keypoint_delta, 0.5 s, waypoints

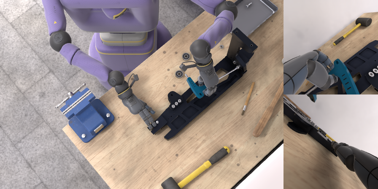R -132 1685 510, 24 91 -34, 51 -41 -76, 26, tips 51 88 63, 26 130 84, 7 130 84. L 121 1551 579, -16 99 1, -63 -11 77, 11, tips 17 -25 105, 26 -51 106, 7 -51 106. Camera 1672, -8 94 34, 100 8 0

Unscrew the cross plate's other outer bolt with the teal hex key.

R500512497499497499483513520t500501500i492487514m492487513 L488519496526503501513500518t505463480i500524485m500516492
